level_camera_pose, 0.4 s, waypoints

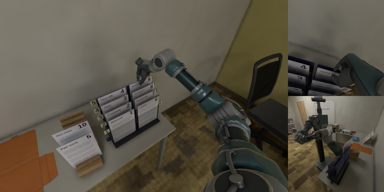R -25 445 588, -27 96 -3, -40 -9 91, 4, tips 15 33 124, 16 60 126, 7 43 69, -10 41 62, -22 40 55. Base. Camera 771, 0 69 73, 100 0 0
R494611397473596497460491591004t500500500i500500500m500500500r500500500l500500500 B500500500

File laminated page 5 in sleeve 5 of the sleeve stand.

R493606396473596497460491591004t501500500m500500504r500500503l500500503
